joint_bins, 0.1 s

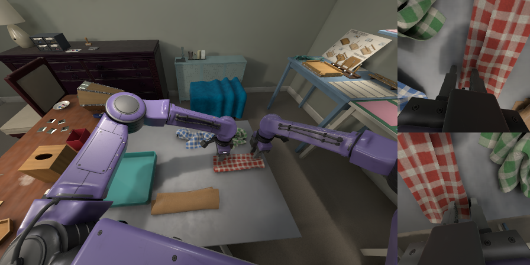R joints 107 32 55 88 -51 -78 -39, 551 -172 15, 0 0 -100, 95 31 0, 28. L joints 105 11 61 87 -50 -77 18, 493 -2 15, 0 -1 -100, -95 -31 0, 28. Torso joints 636. Base. Camera 125 18 590, 65 15 -75, 23 -97 0

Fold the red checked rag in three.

128 128 128 128 128 128 128 59 127 128 128 127 130 127 127 59 128 128 128 128
